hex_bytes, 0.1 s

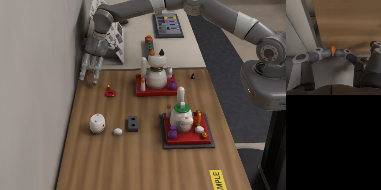R -246 877 1566, -28 96 -3, -1 -3 -100, 8, tips 0 -18 158, 30 114 165, 0 13 160, -30 113 167. Base. Camera 904, 0 54 84, 100 0 0

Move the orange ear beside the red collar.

8108DE7BE800800800FFF8008008008007E68158008008008007EC810800800800
